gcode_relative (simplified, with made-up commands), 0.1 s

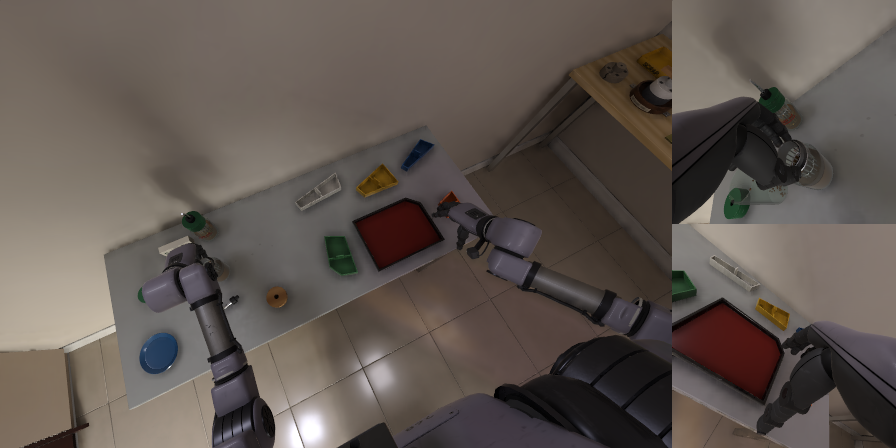R 316 -442 147, 0 0 -100, 100 0 0, 96, tips 15 -12 123, 26 105 124, 5 106 125, -16 106 122, -40 102 103. L 537 250 122, 1 0 -100, -100 0 -1, 36, tips 16 -18 125, 22 -68 126, 5 -70 125, -12 -43 56, -28 -40 51. Base. Camera 211 -24 895, 33 -15 -93, -43 -90 0

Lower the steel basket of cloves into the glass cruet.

T2 G91 G1 X0.0 Y0.0 Z0.0 A0.0 B0.0 C0.0 S36.5
T2 M100 (thumb) 0.9 1.1 0.0
T2 M100 (index) 0.0 -2.0 0.0
T2 M100 (middle) 0.0 -1.0 -1.0
